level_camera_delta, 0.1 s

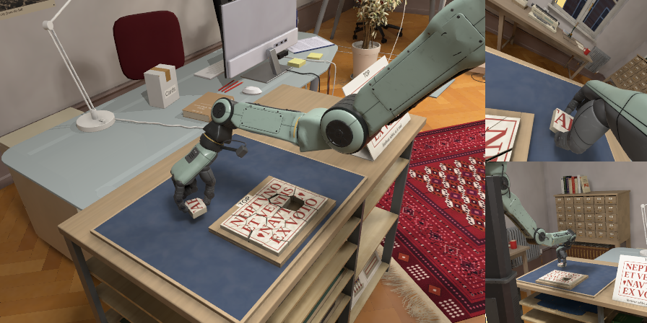R -165 713 896, 0 100 0, -90 0 -43, 24, tips 19 26 148, 20 86 149, 8 52 77, -13 50 70. Base. Camera 777, -3 55 84, 100 5 0

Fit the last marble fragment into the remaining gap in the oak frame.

R522483501500511500485t501518496i502483496m500501499r500500499 B500500500
